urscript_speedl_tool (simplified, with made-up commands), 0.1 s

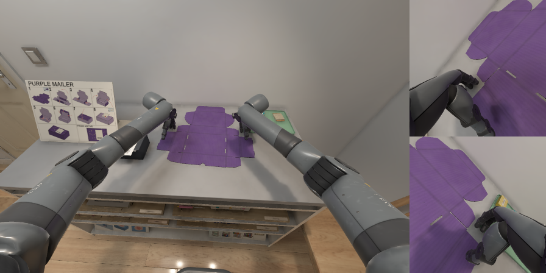R 208 568 584, 8 97 -23, 1 23 97, 54, tips 17 11 124, 27 82 125, 6 82 124, -16 83 121. L -193 570 600, -12 97 -22, -20 -25 -95, 96, tips 17 13 122, 29 -106 123, 6 -107 125, -18 -107 121. Base. Camera 1450, 0 71 70, 100 0 0

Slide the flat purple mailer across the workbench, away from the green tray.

right: speedl(in_tool([0.010, -0.048, 0.012, 0.00, 0.00, 0.00]), a=5)
right: rq_move(107)
right: set_thumb([0.000, 0.000, 0.000])
right: set_index([0.000, 0.000, 0.000])
right: set_middle([0.000, 0.000, 0.000])
right: set_ring([0.000, 0.000, 0.000])
left: speedl(in_tool([-0.001, 0.030, 0.017, 0.00, 0.00, 0.00]), a=5)
left: rq_move(0)
left: set_thumb([0.000, 0.000, 0.000])
left: set_index([0.000, 0.000, 0.000])
left: set_middle([0.000, 0.000, 0.000])
left: set_ring([0.000, 0.000, 0.000])
set_base([0.000, 0.000, 0.00])
